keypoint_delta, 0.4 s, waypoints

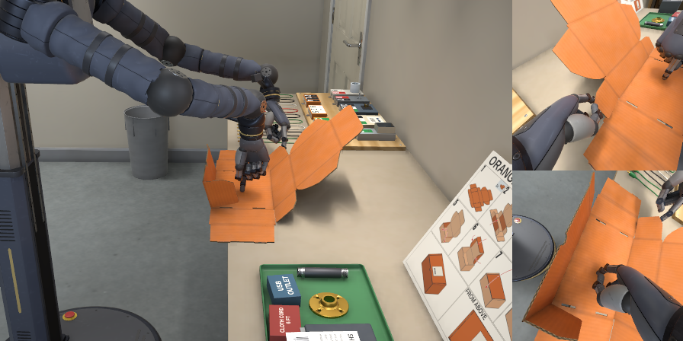R -19 621 1332, -13 86 -50, 21 52 83, 0, tips 32 78 94, 29 108 121, 5 40 64, -10 38 59, -22 38 54. L 47 618 1637, -40 88 -27, -83 -22 51, 0, tips 32 -78 95, 28 -110 121, 6 -40 63, -10 -37 59, -22 -37 55. Base. Camera 1505, 1 40 92, 100 -3 0

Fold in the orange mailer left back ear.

R500509501498495494498496494i500510496m500500500r500500499l500500500 L444484480515514530514513528t500500500i500500500m500500500r500500500l500500500 B500500500
